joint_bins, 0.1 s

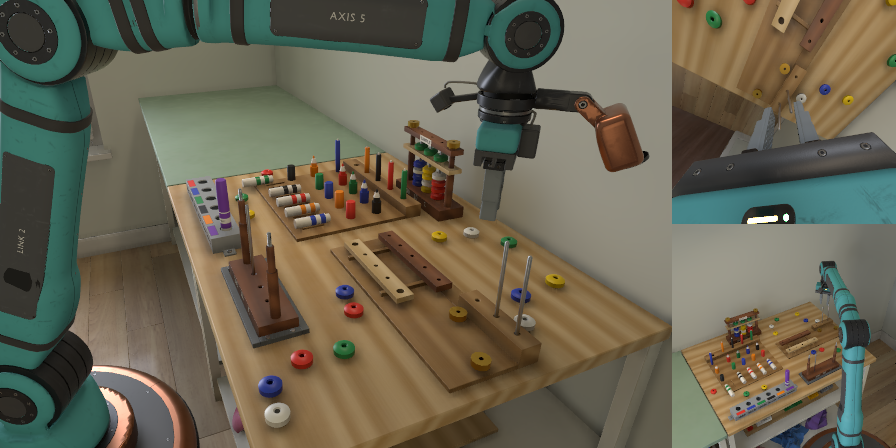R joints 37 14 82 0 85 20, 650 -442 973, 0 1 -100, 84 54 0, 28. Base. Camera 135 -838 1258, 49 74 -45, 83 -56 -1

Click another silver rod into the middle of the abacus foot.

128 130 128 128 126 130 65 128 128 128
